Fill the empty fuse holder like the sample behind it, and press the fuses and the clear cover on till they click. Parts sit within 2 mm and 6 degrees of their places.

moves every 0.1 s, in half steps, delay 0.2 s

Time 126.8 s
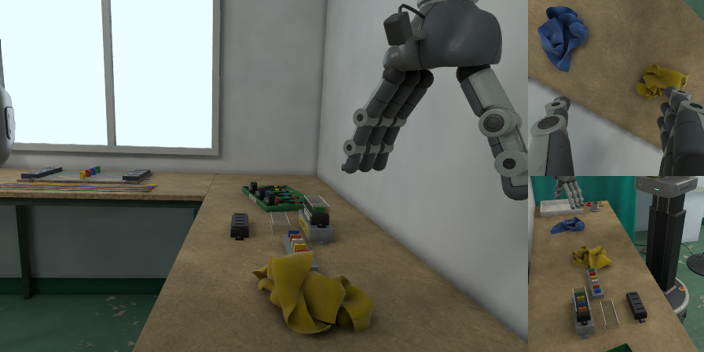C509 R553510349500600500441500581152t500408676i530590678m500590678r470590678e473384335

hold
Ri500503499r500503499
Ri500513494r500513494
Ri500520490r500520490
Ri500528483r500528483
Ri500522485r500522485
Ri500512491r500512491
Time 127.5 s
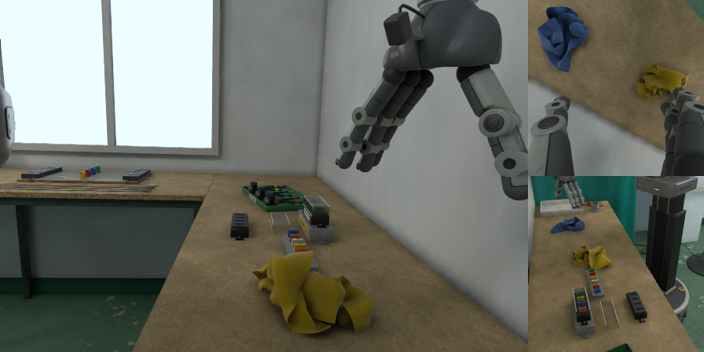C509 R553510349500600500441500581152t500408676i530610669m500590678r470610669e473384334

Ri500506494r500506494
hold
Rt500501500m500499500
R500508500500496500500t500509500m500491500
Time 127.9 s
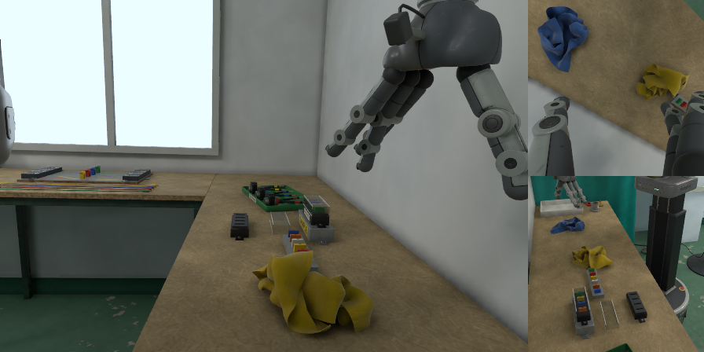C509 R553510349500600500441500581152t500407676i530621660m500590678r470621660e473384334

R500520500500490502500t500512500m500488500
R500538500502484502500t500511500m500489500
R500554500502476502500t500509499m500490499
R500564498502470502500t500508499m500489499
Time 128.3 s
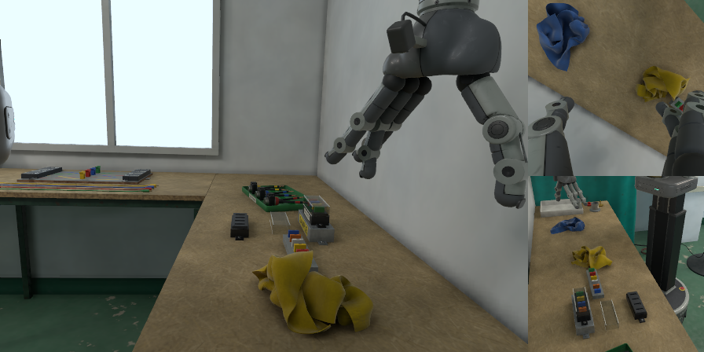C509 R553514350499600501435499576137t500418676i530619662m500578679r470619662e475386334

R500566500503470504500t500507500m500489500
R500564500503470504500t500506500m500488500
R502562500504472501500t500507500m500488500
R500550500504478501500t500508500m500488500
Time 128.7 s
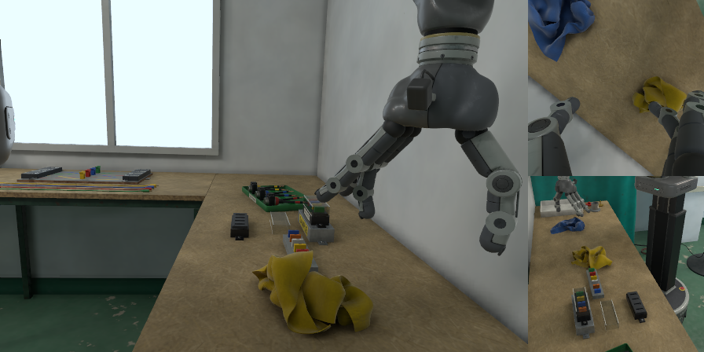C509 R553529349496600501420496559115t500426676i530619662m500565678r470619662e484393333

R500534498502484502500t500508500m500488500
R500518500500490500500t500509500m500488500
Rt500509500m500488500
Rt500509500m500488500
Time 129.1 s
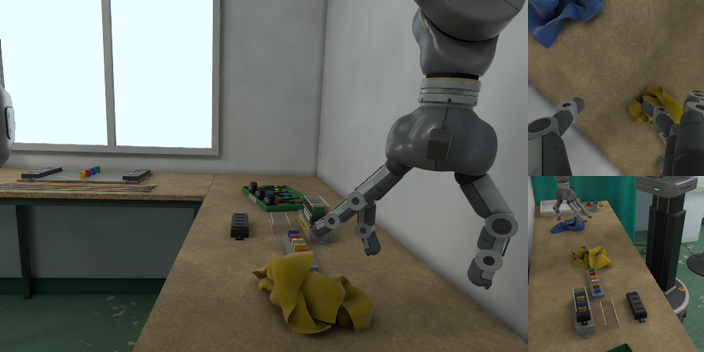C509 R553537349495600503412494548092t500435676i530619662m500550678r470619662e489397331

Rt500510500m500488500
R500500500t500510500m500488500
Rt500510500m500495500
Rt500511500m500495500 B500500502
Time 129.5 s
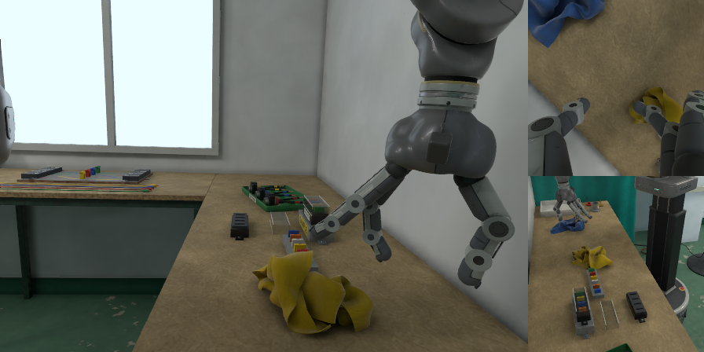C509 R553537349495600502412494548068t500445676i530619662m500536678r470619662e489397332

Rt500512500m500497500 B500500509
Rt500512500m500497500 B500500522
R498500502t500512499 B500500535
Rt500506499i500505496m500491498r500505496 B500500547
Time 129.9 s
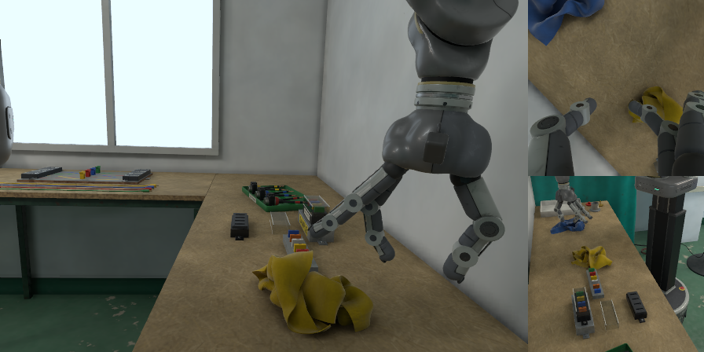C509 R551537354495600502411494545050t500458676i530619662m500531678r470619662e488397334

R498500502t500502500i500506495m500499500r500506495 B500500557
Rt500504499m500495499 B500500565
R498500502t500516496i500500499m500481494r500500499 B500500569
Rt500504500i500501499m500503501r500501499 B500500572
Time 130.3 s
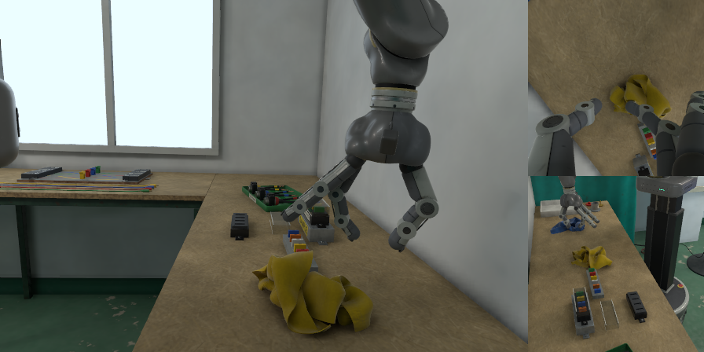C509 R542537378494600501405494529040t500464676i530624658m500527677r470624658e483397347

Rt500500501 B500500572
B500500570
Rm500506501 B500500565
B500500557
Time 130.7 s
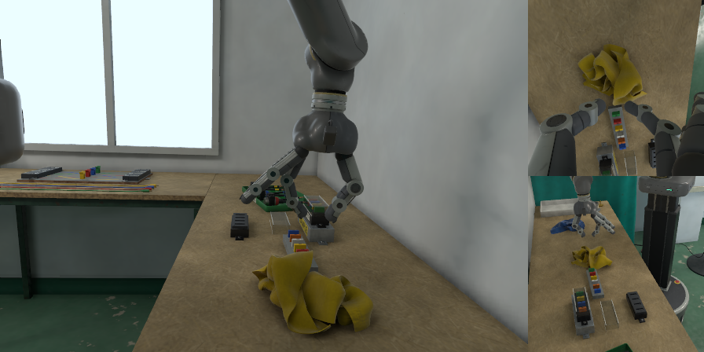C509 R523537406494600500400494508036t500469676i530625657m500528678r470625657e472397363

B500500547
R502500498 B500500535
B500500523
R504500497 B501500510
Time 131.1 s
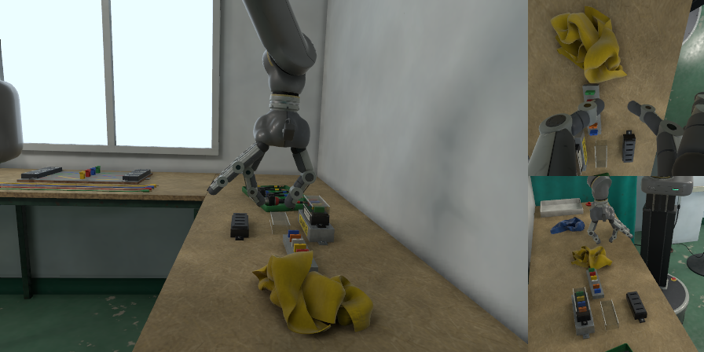C509 R507537422494600499400494493039t500468676i530625657m500531678r470625657e463397372

B508500502
B521500499
B536500499
R501502506 B547500499
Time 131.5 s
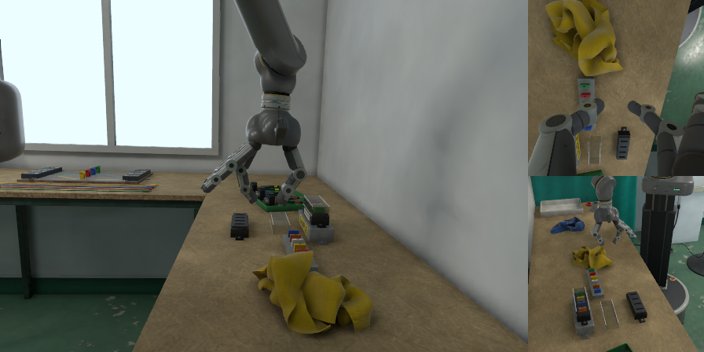C509 R506537427495600500401495491039t500468676i530625657m500531678r470625657e464397377

B553500500
B553500500
B547500500
B537500500
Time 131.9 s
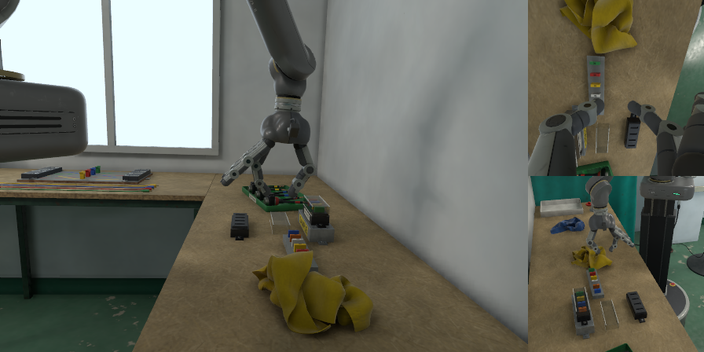C509 R514537448494600499401494491039t500468676i530625657m500531678r470625657e471397398

B523500500
R499498496
hold
R499498496502500500500
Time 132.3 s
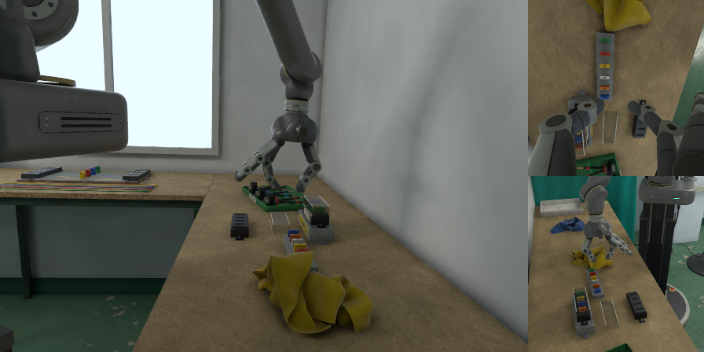C509 R518537459494600499401494491039t500468676i530625657m500531678r470625657e475398409

hold
hold
hold
hold
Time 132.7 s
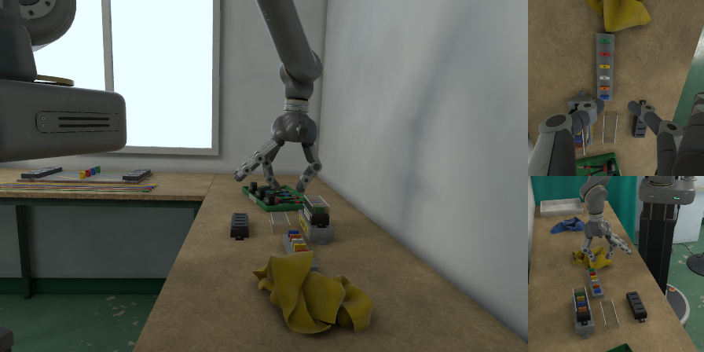C509 R518537458494600499401494491039t500468676i530625657m500531678r470625657e475397408

hold
R516514510
R529530520
R531558522
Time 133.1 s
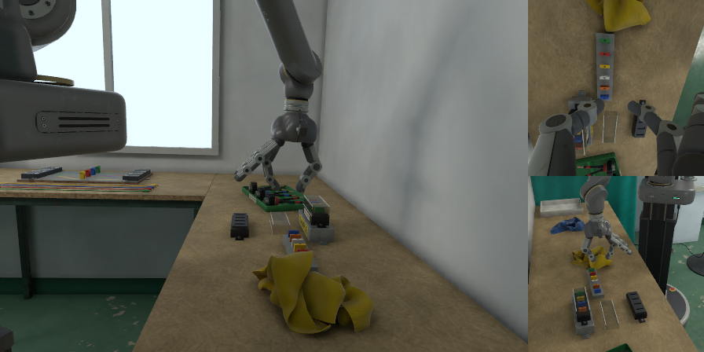C509 R519538459494600500401494491039t500468676i530625657m500531678r470625657e476399409

R523576517
R511570508
R504548501
R500524498
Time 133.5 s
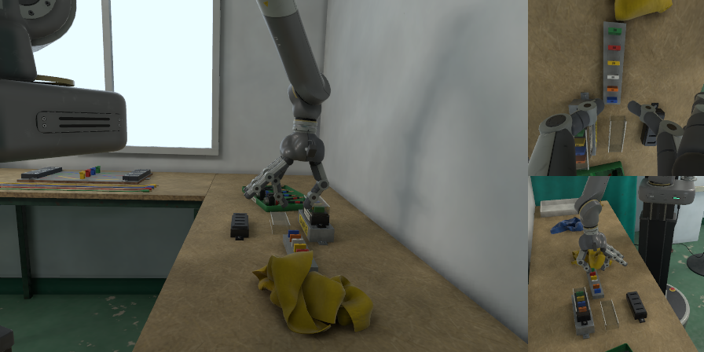C509 R525553463494600499401494491039t500468676i530625657m500531678r470625657e483410414

hold
hold
hold
hold
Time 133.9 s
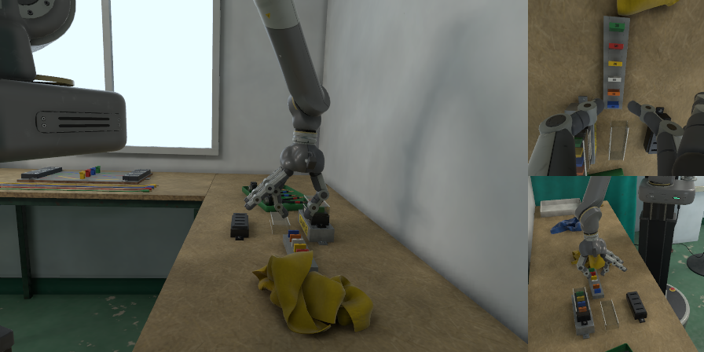C509 R524556463494600499401494491039t500468676i530625657m500531678r470625657e484412415

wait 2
R500520502
R502542502
R502552502
R500550500
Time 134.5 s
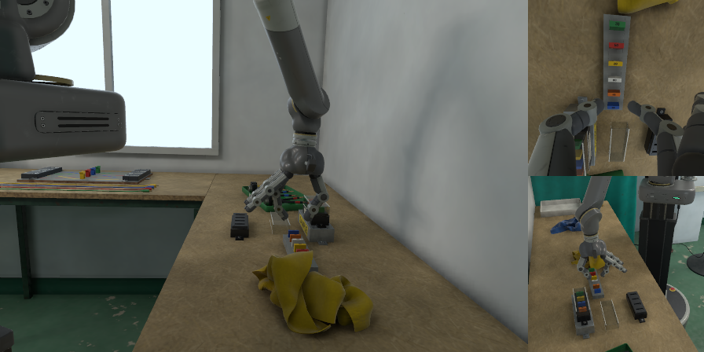C509 R525560463494600499401494491039t500468676i530625657m500531678r470625657e486415416

R500542500
R500532500
R500516500
R500504498
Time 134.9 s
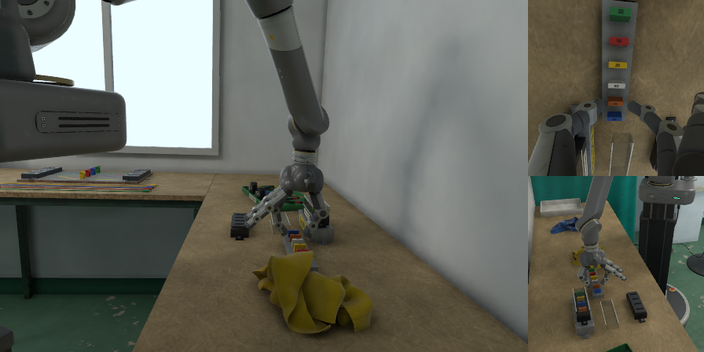C509 R525570463494600499401494491039t500468676i530625657m500531678r470625657e489422419

hold
Rt500504500m500495500
Rt500512500m500487500
Rt500512500
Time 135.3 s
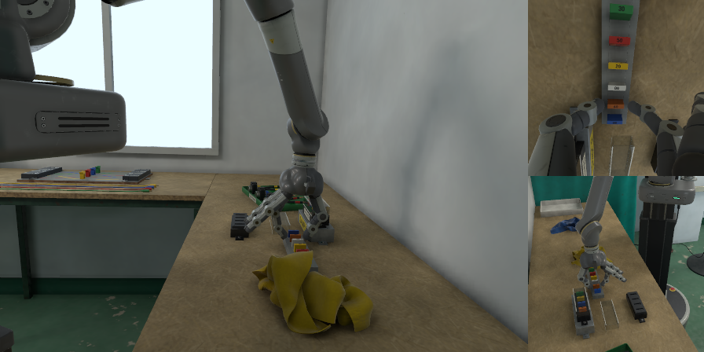C509 R525570463494600500401494491038t500468676i530625657m500530678r470625657e489422419

Rt500502499m500497499
Rt500503498i500497502m500494497r500497502
Rt500506497i500493506m500488495r500493506
Rt500507498i500493506r500493506
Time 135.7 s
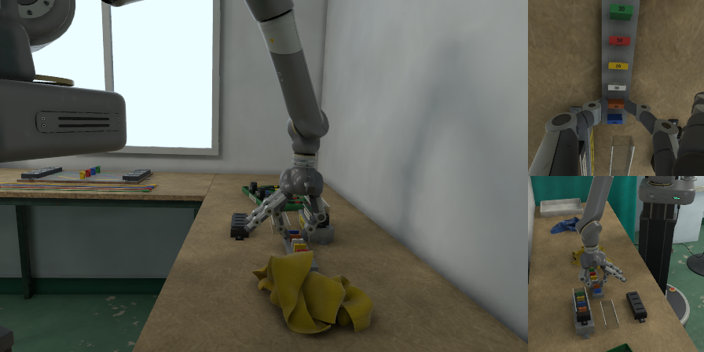C509 R525570463494600500401494491026t500474676i530624658m500523678r470624658e489422419

Rt500508498i500492506r500492506
Ri500492506r500492506
Ri500492506r500492506
Rt500507498i500492505r500492505
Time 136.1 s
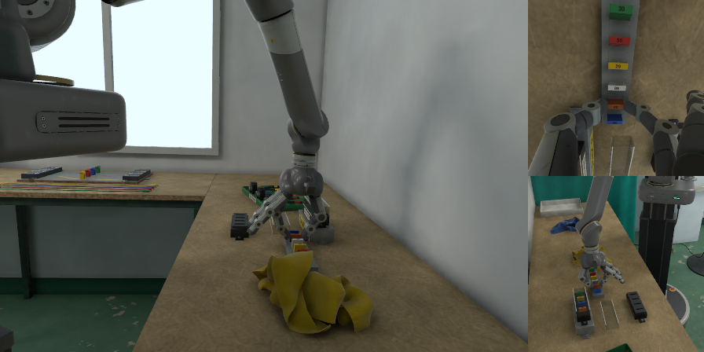C509 R525570463494600500401494491024t500475676i530614665m500522678r470614665e489422419

R500496500i500492505r500492505
R500482500i500492505r500492505
R498464500i500492505r500492505e485474496
R497438505e476458491
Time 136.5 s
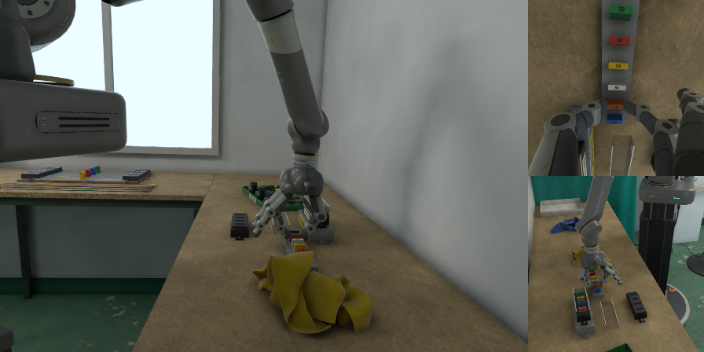C509 R525569463494600500401494491024t500475676i530605671m500522678r470605671e488421418

R492422511500504500500e472450488
R483436519500528500500e465458499
R474462526498556500500
R471482535498576500500
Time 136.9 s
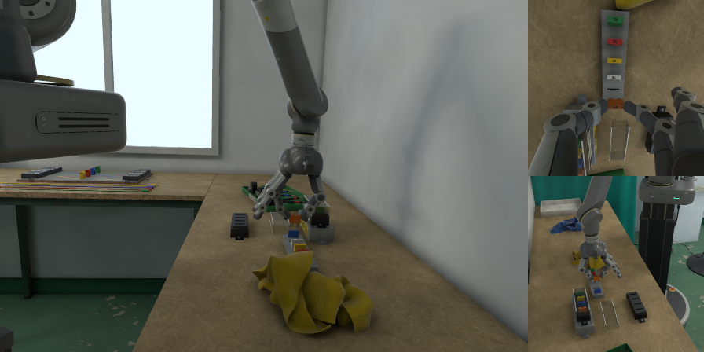C509 R523554465495600501400495500024t500475676i530599675m500522678r470599675e482411417

R467492537500584500500
R463496540500586500500
R462498542500586500500
R460500544500586500500e439504541
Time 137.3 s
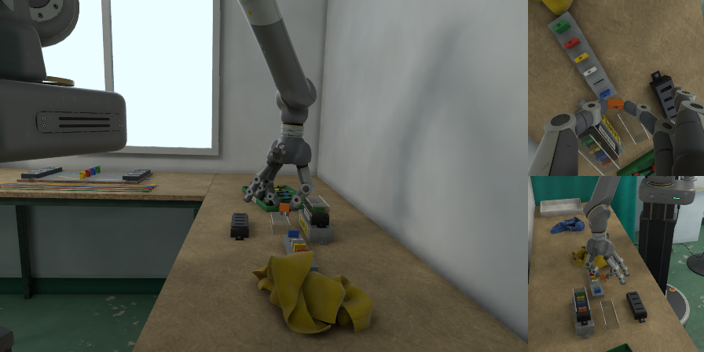C509 R515552473496600503419494559024t500475676i530599675m500522678r470599675e472410423

R460502542500588500500e433508542
R460500542500588500500e433510540
R460500542500588500500e431512538
R460500544500588500500e429516539
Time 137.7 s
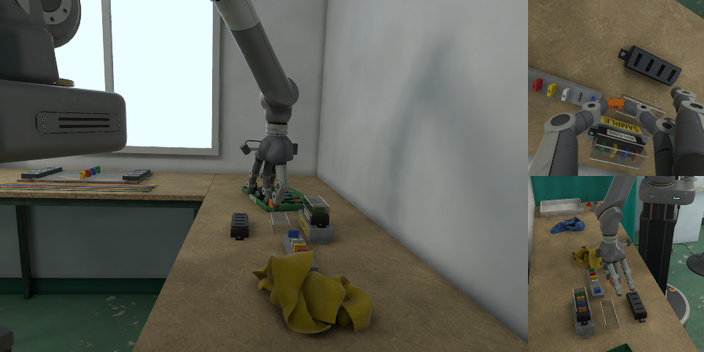C509 R507552483498600505474494596024t500475676i530599675m500522678r470599675e458411432

R460500544500586500500e427522537
R460500544500586500500
R460500544500588500500
R460500544500588500500
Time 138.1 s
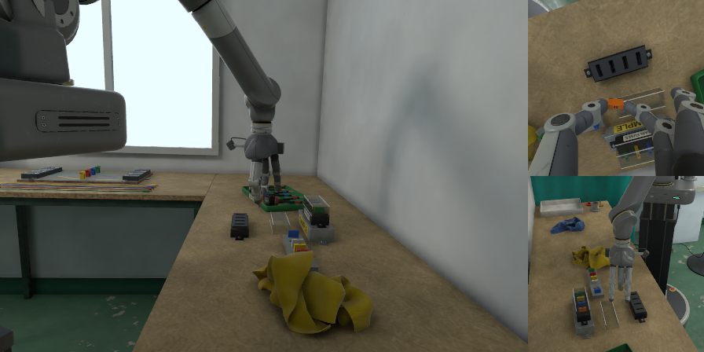C509 R498552493502600505541495591024t500475676i530599675m500522678r470599675e442416441

R460500542500586500500
R465502539500586500500
R471506535502584498500
R476516528502566498500
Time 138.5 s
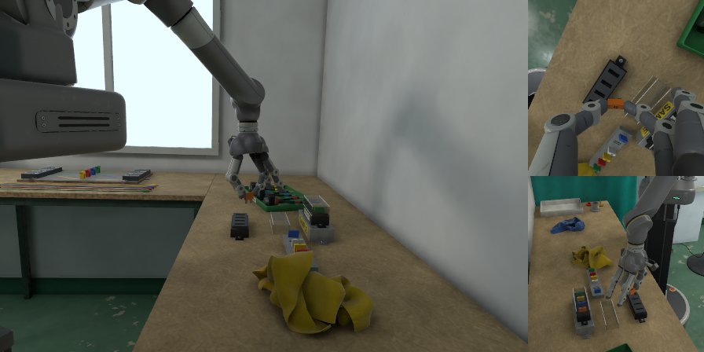C509 R489552502504600502589495545024t500475676i530599675m500522678r470599675e427425447

R477524524500544500500e470546517
R486532516500522500500
R491536509
R499524504
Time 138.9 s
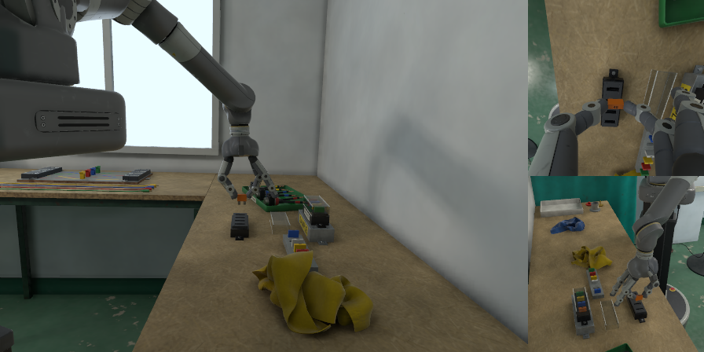C509 R484557508506600500599494510024t500475676i530599675m500522678r470599675e420435450

hold
hold
hold
hold
R500500498500502502500
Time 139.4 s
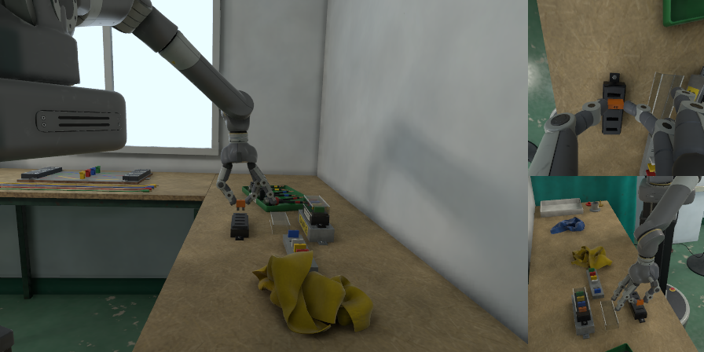C509 R484560508506600501599494510024t500475676i530599675m500522678r470599675e420437451

hold
R500500500500500500500
hold
hold
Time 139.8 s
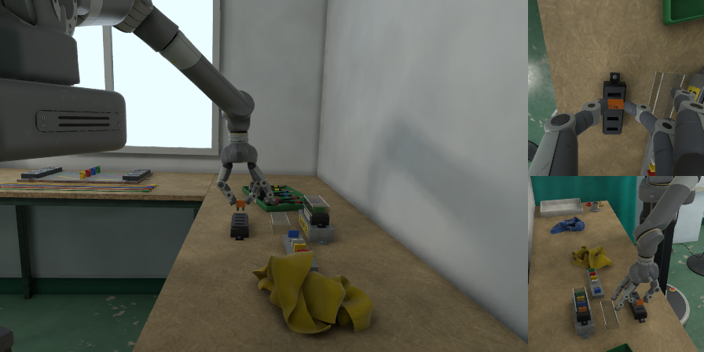C509 R484560508505600501599495509024t500475676i530599675m500522678r470599675e420436451

hold
R500508500500502502500t500516494i500503498m500477491r500503498
R500516502t500528487i500504497m500460479
R500528502500502502500t500535482i500502499m500450469r500502499
R500536500i500498501m500450469r500498500
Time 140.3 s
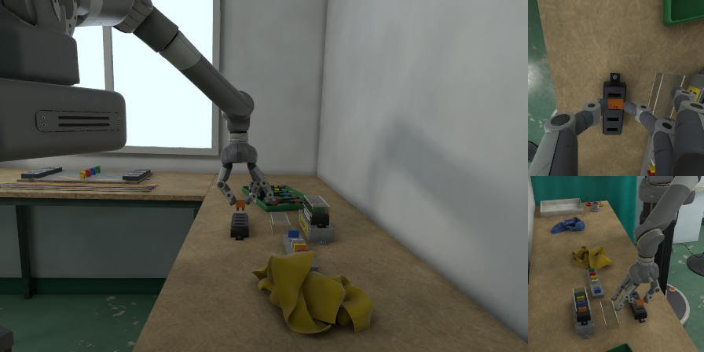C509 R484561508505600501600495508023t500476675i530600674m500522678r470600674e421438451

R498534500500500498500t500534483i500495502m500449469r500497501
R498524500501500494500i500497501r500497501
R498524498i500497501r500496502
R500528498500500498500i500497501
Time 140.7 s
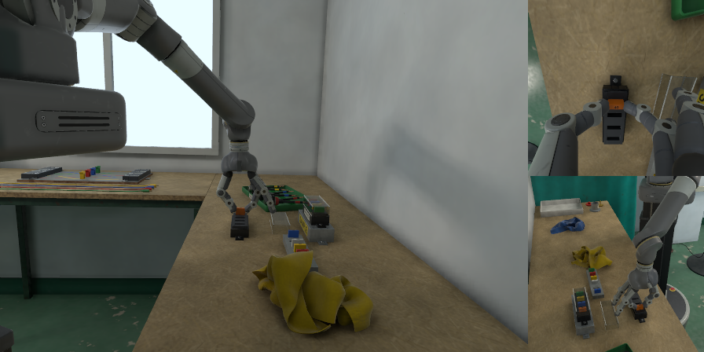C509 R484567509505600501600495508021t500477674i530598675m500522677r470599674e421442452

R500522500
hold
hold
R500512500t500517493m500471488
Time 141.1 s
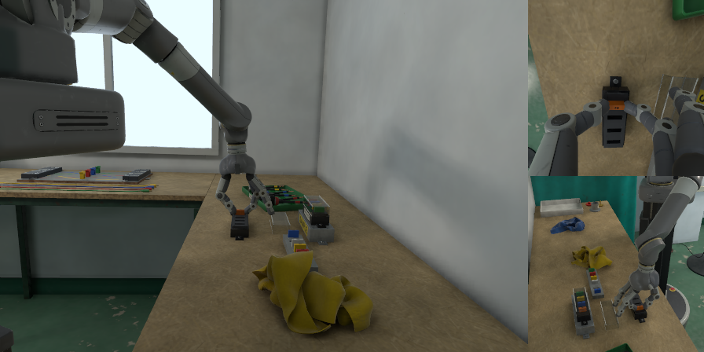C509 R484568508507600501599493508021t500478674i530595676m500522677r470596676e421442452

R500504500t500499500m500499500
R500504500t500499500m500501500
Rt500498500m500502500
Rt500497500m500502500
Rt500494501i500509496m500505500r500508496
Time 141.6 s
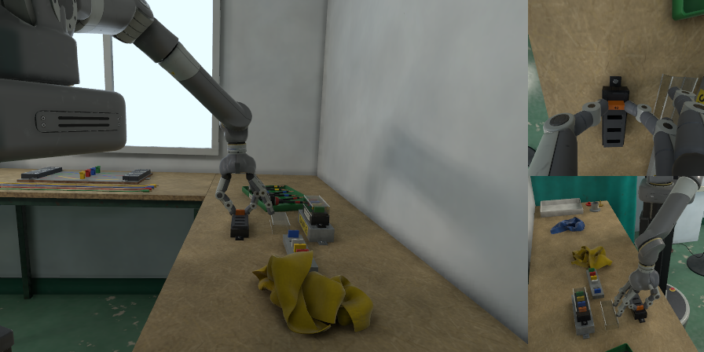C509 R484568508507600501599493508026t500476674i530595676m500525678r470596676e421442452

Rt500492501i500519490m500506500r500517491
Rt500491502i500520488m500504500r500522486
R500486500t500492501i500516489
R500466500t500498501i500512490r500512490
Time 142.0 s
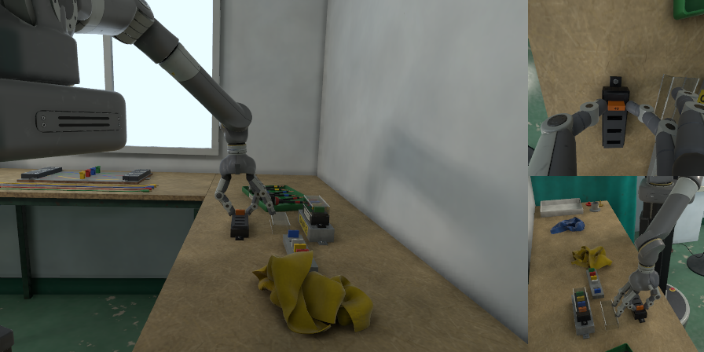C509 R484569508507600501599493508036t500470675i530608670m500530678r470607670e421442452

R507446493500496500500t500501500i500509493r500509493
R518436483500488500500i500506495
R523448480500466500500e514450484
R525472478498438500500e530458485
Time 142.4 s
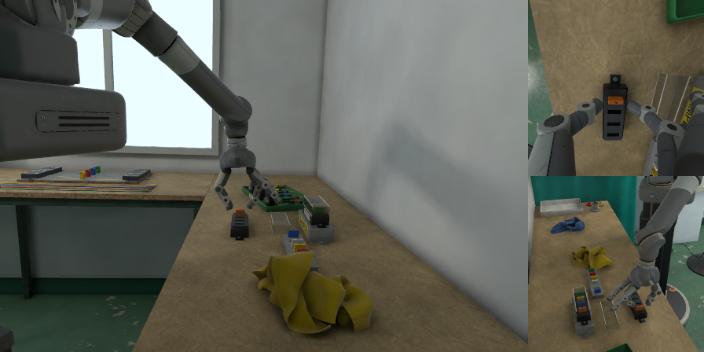C509 R485560507507600501599493511041t500466676i530623658m500530678r470623658e421434450

R527490476498422500500
R532498469498416500500
R535500464498416500500
R537498466498418502500
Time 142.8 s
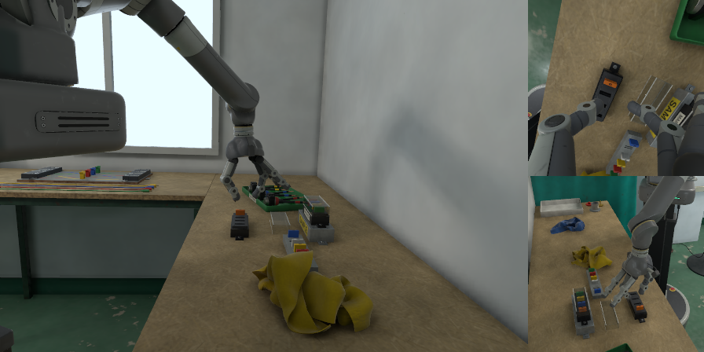C509 R491555502506600504582493556040t500467676i530624657m500530678r470624657e430424446

R537498466500418502500
R537500464500418500500
R537500464500418500500e563484475
R537500466498416500500e563488473
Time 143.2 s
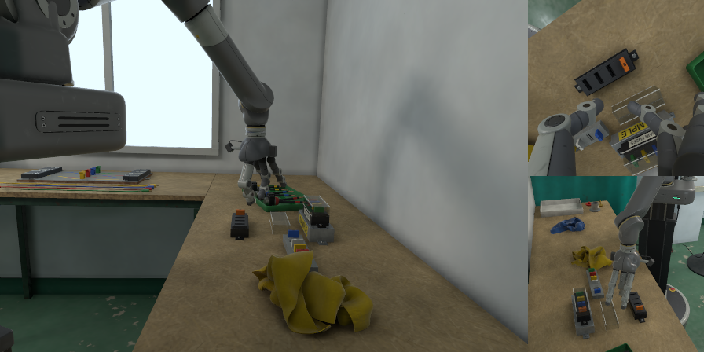C509 R499554494502600506532493595040t500467676i530624657m500530678r470624657e447417440

R537500466498416500500e566490470
R539500466500418500500e564492468
R537500466500418500500
R535500466500418500500
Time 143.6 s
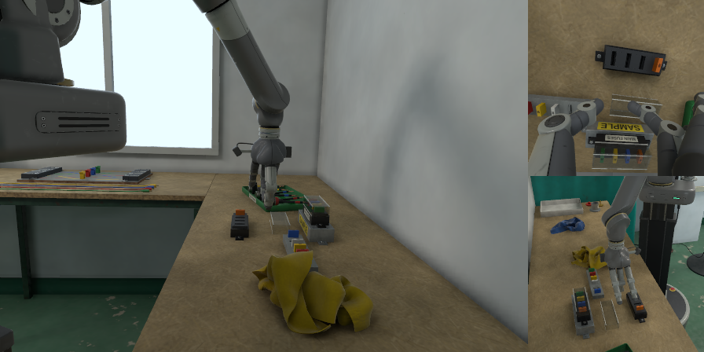C509 R507554487498600506468494594040t500467676i530624657m500530678r470624657e461414433

R537500466500418500500
R537500466498418500500
R534500469498418500500
R528504474500418500500
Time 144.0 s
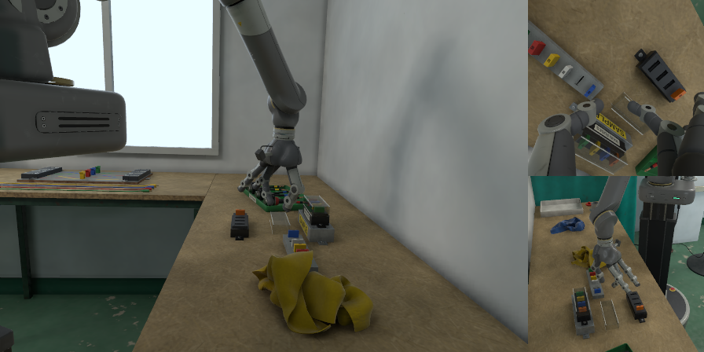C509 R515554479496600504417494556040t500467676i530624657m500530678r470624657e473414426

R527512476500428500500e536512481
R525524476500444500500e531520489
R520532483500466500500
R511536490500488500500
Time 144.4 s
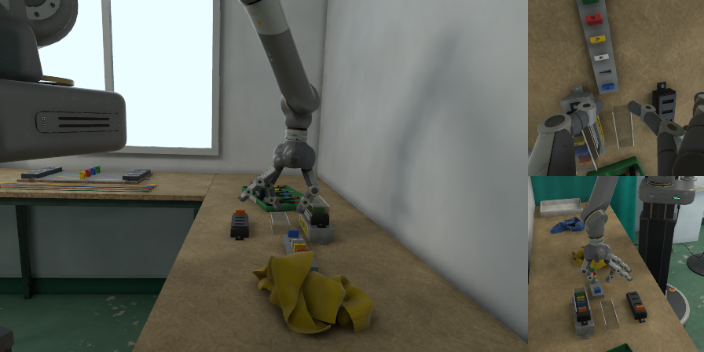C509 R522556473495600500400495501040t500467676i530624657m500530678r470624657e482416421

R505528495
hold
R500502500
hold
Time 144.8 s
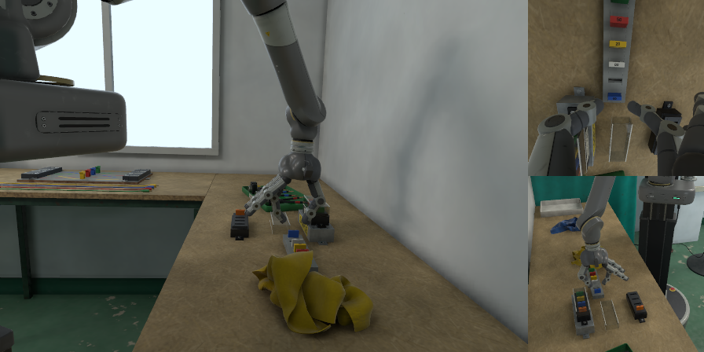C509 R524563471494600499401494491040t500467676i530624657m500530678r470624657e485420421

hold
R500508500
R498524500
R498532500
R500532500
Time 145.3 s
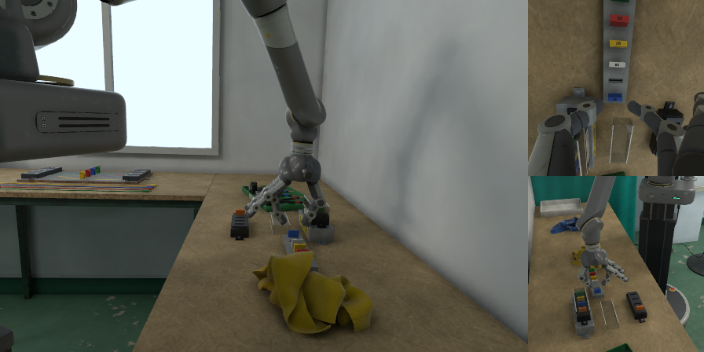C509 R524564471495600500401495491040t500467676i530624657m500530678r470624657e485422422

R502522500
R500510498
hold
hold
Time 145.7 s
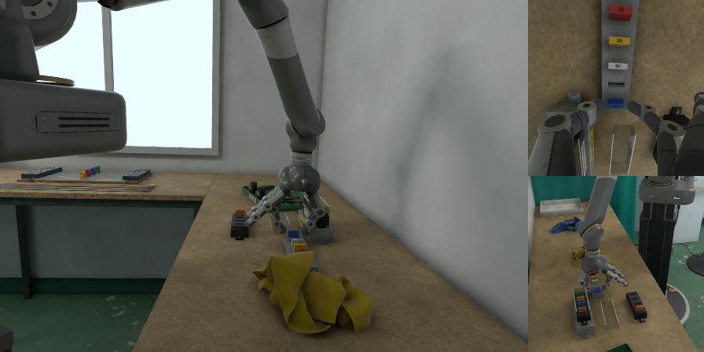C509 R524570471494600499401494491040t500467676i530624657m500530678r470624657e487426423

Rt500509500m500491500
Rt500512500m500489500
Rt500512500m500489500
Rt500501500m500498500
